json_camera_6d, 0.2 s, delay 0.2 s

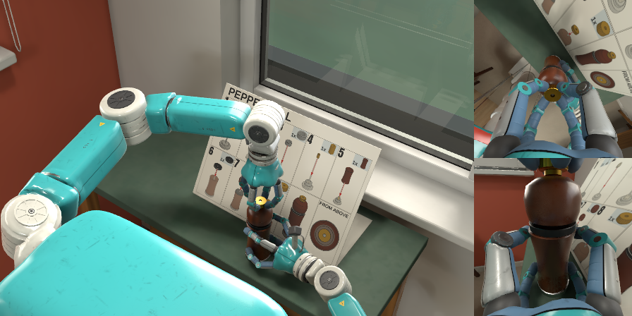R 52 174 1385, -69 -43 59, 54 23 81, 75, tips 0 -47 123, 43 0 123, 0 41 123, -43 0 123. L 51 92 1315, -1 75 67, 49 -58 65, 21, tips 0 17 123, 18 0 123, 0 -17 122, -16 0 123. Camera 1121, 0 -75 -66
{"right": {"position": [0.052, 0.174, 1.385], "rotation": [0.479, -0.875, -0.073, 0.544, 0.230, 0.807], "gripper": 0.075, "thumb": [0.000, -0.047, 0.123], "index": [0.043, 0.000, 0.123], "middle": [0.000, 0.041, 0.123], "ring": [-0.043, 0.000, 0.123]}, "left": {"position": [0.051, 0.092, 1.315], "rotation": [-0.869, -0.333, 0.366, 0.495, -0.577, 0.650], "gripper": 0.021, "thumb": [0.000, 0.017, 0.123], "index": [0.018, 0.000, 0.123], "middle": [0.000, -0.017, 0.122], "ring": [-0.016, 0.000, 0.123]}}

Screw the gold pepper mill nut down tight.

{"right": {"position": [0.052, 0.174, 1.385], "rotation": [0.478, -0.875, -0.075, 0.543, 0.228, 0.808], "gripper": 0.060, "thumb": [0.000, -0.040, 0.122], "index": [0.026, 0.005, 0.120], "middle": [-0.001, 0.023, 0.119], "ring": [-0.024, 0.005, 0.120]}, "left": {"position": [0.052, 0.092, 1.315], "rotation": [-0.102, -0.664, 0.741, 0.995, -0.066, 0.079], "gripper": 0.006, "thumb": [0.000, 0.009, 0.119], "index": [0.005, 0.000, 0.117], "middle": [0.000, -0.007, 0.117], "ring": [-0.004, 0.000, 0.117]}}
